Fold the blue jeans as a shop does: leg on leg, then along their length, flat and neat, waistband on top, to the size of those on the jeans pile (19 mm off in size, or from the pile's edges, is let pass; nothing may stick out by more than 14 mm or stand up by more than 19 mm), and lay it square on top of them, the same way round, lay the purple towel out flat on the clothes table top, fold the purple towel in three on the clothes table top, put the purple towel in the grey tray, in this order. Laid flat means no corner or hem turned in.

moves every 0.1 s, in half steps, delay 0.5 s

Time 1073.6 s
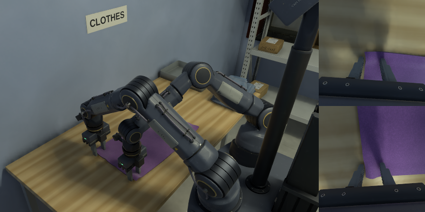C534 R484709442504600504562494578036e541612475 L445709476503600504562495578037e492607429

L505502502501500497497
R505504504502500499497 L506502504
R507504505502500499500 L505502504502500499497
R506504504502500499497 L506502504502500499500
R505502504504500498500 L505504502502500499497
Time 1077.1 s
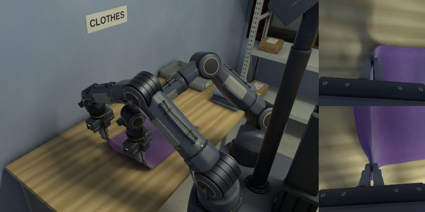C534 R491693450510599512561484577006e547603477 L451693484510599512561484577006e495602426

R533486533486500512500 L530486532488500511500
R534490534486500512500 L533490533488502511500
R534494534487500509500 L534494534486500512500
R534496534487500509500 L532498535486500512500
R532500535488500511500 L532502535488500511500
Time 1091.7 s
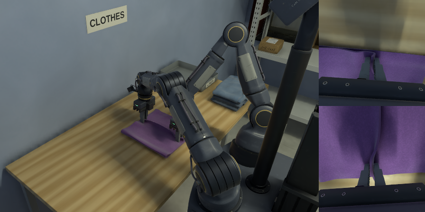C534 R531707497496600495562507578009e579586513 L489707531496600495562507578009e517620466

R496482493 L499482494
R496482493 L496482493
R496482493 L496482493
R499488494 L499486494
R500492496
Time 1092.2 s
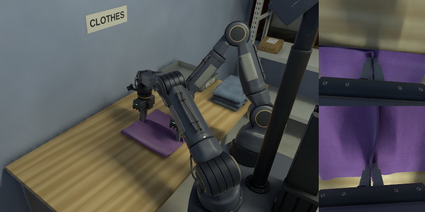C534 R531705497496600495562507578004e580585512 L489705530496600494562507578004e517618465

L501496497
hold
R500500500
hold
hold
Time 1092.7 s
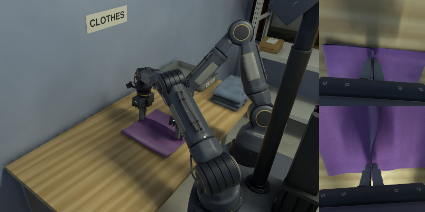C534 R530701495496600495562507578004e583584511 L488701529496600494562507578004e517616464

hold
R499494494 L497494495
R495488491 L495488491
R495484489 L495482489
R495482489 L495482489
R491482487 L492482488
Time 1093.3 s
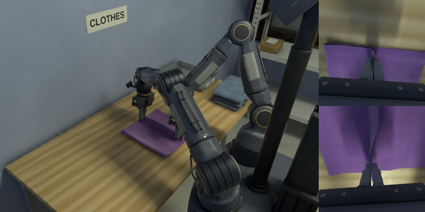C534 R530701496495600495562507578004e583584511 L488701529496600494562507578004e517616464

R491482487 L490482485
R490482485 L489480483
R489480483 L491480482
R488480481 L488478481
R485480480 L487480480
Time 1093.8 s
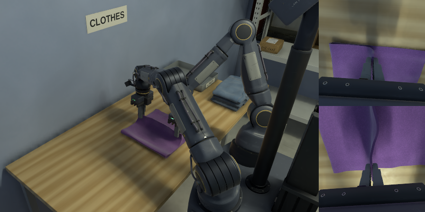C534 R529698494495600495562507578004e584583511 L487698527496600494562507578004e517614462

R485480479 L486480478
R484480477 L484478477
R483480475 L482478473
R478478471 L480478470
R476478467 L476478467
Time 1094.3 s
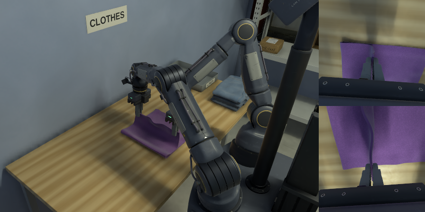C534 R525693490495600495562507578004e584582509 L483693523496600495562507578004e516610458

R475478465 L475478465
R476482467 L476480467
R476486467 L476484467
R476492467498500501500 L475490468498500501500
R478496471497500504500 L478496471496500502500
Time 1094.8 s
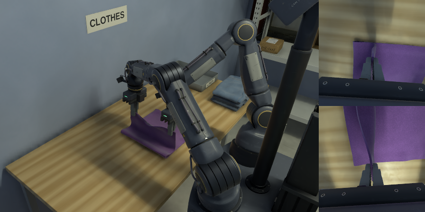C534 R520687483496600495562507578004e583582506 L479687517496600495562507578004e514605453

R483498475497500504500 L483498475496500505500
R485498480496500505500 L487500480496500505500
R496506493494500505500 L498506492496500505500
R507516505494500505500 L507516505494500505500
R515526517492500506500 L514526515492500506500
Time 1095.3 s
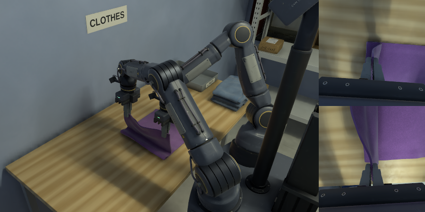C534 R514684474495600494562508578004e578583502 L472684508496600494562508578004e511601447

R517532520492500506500 L517530520492500506500
R519530519494500505500 L518530522494500505500
R519526519496500505500 L519528519496500505500
R520526521496500505500 L519526519496500505500
R520526521495500503500 L520524521496500505500
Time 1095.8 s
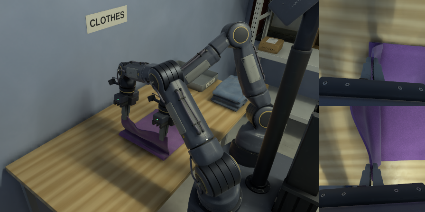C534 R512686472491599489562514577004e577583502 L470686506491599489562514577004e512601447

R519524519495500503500 L519524519496500505500
R516522519497500504500 L516522519497500504500
R515520517497500504500 L515520517496500502500
R515520517 L515520517
R514518515498500501500 L514518515499500503500
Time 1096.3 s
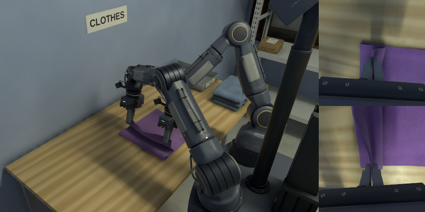C534 R517694478487598484561521576004e579584508 L475694512487598483561521577004e515607456

R514518513498500501500 L514518513
R513516511 L513516511
R510514511 L510514511
R508512507 L508510507498500501500
R507510505 L507510505
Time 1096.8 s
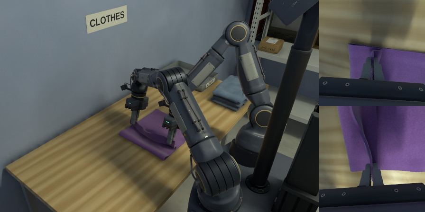C534 R521700484485597481560524576004e580586513 L479700517485597480560524576004e517613462

R506508504498500501500 L504508503
R504506503 L503506501
R503506501 L503504501
L503504501
R502504499 L502504499
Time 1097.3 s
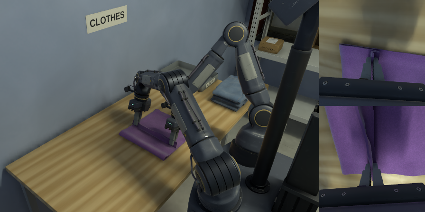C534 R523704487484597480560525576004e579587515 L481704520484597479560526576004e519617465

hold
hold
hold
hold
hold
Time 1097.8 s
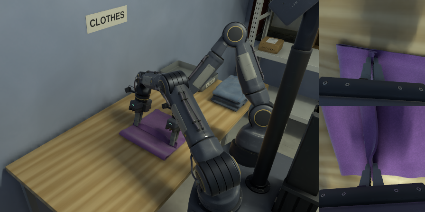C534 R524706487484596479560527575005e579588517 L482706521484596479560526576004e519619466

Le480504492
Le469506487
L501502497502500499496e469506487
Le471508488
R501496497504500498500 L501496497
R501488497 L500488496504500498508
R500484496504500498500 L500484496504500498508
R497480495505500497500 L497480495503500496500
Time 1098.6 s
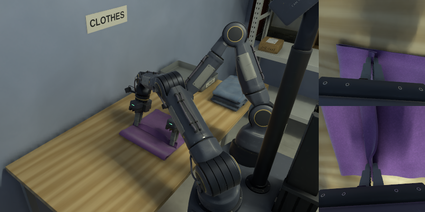C534 R524706487484596479560527575005e579588517 L482706521484596479560526576004e516619465

R496478493505500497500 L496478493503502496500
R495476491504500495500 L495476489505500497500
R495476489504500495500 L496474488505500497500
R495474489505500497500 L495472489504500495500
R495472489505500497500 L494472488504500495500
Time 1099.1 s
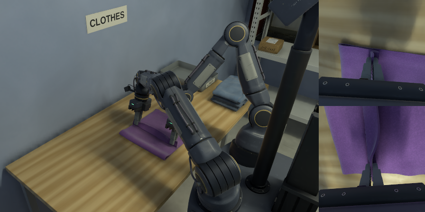C534 R524703487485597481561524576004e580587515 L482703521485597481560524576003e512618462

R492472488506500495500 L493472486506500495500
R489468483506500495500 L489468483506500495500
R488468481508500494500 L486466482506500495500
R485464479508500494500 L486462478508500494500
R483462475508500494500 L483462475508500494500
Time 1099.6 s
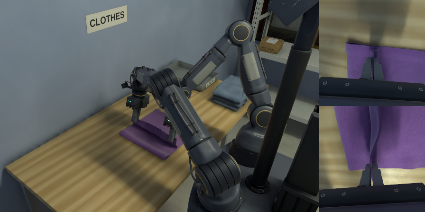C534 R522697485488598486561519577004e582584511 L480697518488598485561519577004e511613457

R481462472508500494500e485500483 L479462473508500494500
R478462471510500493500 L478462471508500494500e477480456
R477466469510500493500 L477464469510500493500
R476468467508500494500 L479468468509500491500
R476472467508500494500 L476470467508500494500
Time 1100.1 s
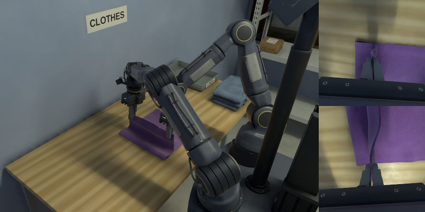C534 R518688480493599492562510578004e581583506 L477688514493599492562511578004e507607450

R476476467506500495500 L475474465506500495500
R473480465504500495500 L475478464504500495500
R472480463505500497500 L472480463504500495500
R472482463505500497500 L472480463505500497500
R475484464505500497500 L475482464505500497500
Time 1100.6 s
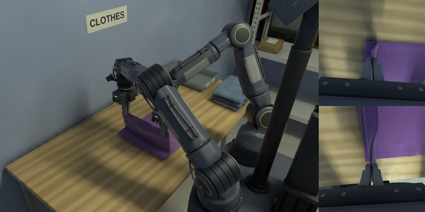C534 R512679472499600500562500578004e577583499 L470679506500600500563500578004e503601438

R481490472504500495500 L481488472504500495500
R485494480 L485494480503500496500
R489508488502500499500 L491506487502500499500
R495522491 L495520491
R501530497498500501500 L500530496498500501500
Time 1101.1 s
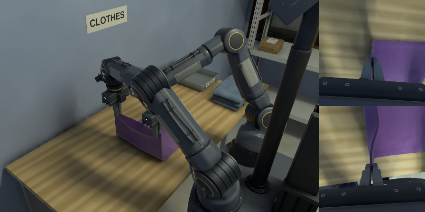C534 R505674463504600505562494578004e569585491 L463674496503600505563494578004e500598428

R505532502496500505500 L504534503497500504500
R510534511492500506500 L511534512494500505500
R517530520490500507500 L519530519491500509500
R523524527489500510500 L524526524489500510500
R525516527488500511500 L524518526488500511500
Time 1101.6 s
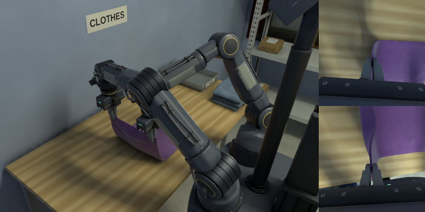C534 R501676458505600507562491578004e563588487 L459676492506600507562491578004e498598424

R528512528488500511500 L527510531486500512500
R527510531488500511500 L528508533486500512500
R527508531488500511500 L527508531488500511500
R527512531488500511500 L527512531488500511500
R526514529487500509500 L525516530488500511500
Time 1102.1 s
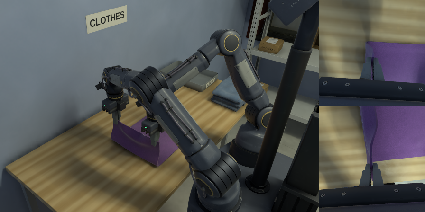C534 R505684463499600499562501578004e566587492 L463684496499600499563501578004e499600430

R526518529488500508500 L525518530489500510500
R524520528488500508500 L524520526489500510500
R521520523489500510500 L521520523489500510500
R520522521491500509500 L520522521490500507500
R519522519492500506500 L519522519492500506500
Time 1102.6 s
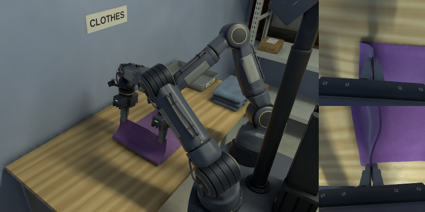C534 R511688471489599487561517577004e575584502 L469687505489599487562517577004e505603443

R515520517492500506500 L515520517494500505500
R514522515492500506500 L514522515494500505500
R514522513494500505500 L514522513494500505500
R513520511494500505500 L513520511494500505500
R511518508496500505500 L509518509494500505500
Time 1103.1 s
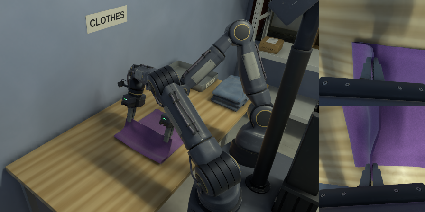C534 R517693478482596478560529575004e581584511 L475693512482596477560529575004e510610455

R508516507495500503500 L508516507496500505500
R507516505496500502500 L507516505497500504500
R505516506496500502500 L505514504497500504500
R504514503497500504500 L504514503
R504512503 L504512503496500502500
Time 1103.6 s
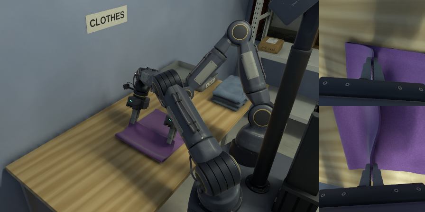C534 R520699482477593472558537573004e583587518 L478699516477593471558536573003e514616462

R503510501499500503500 L505510502
R503510501498500501500 L504510500499500503500
R502506499498500501500 L502506499499500503500
hold
hold
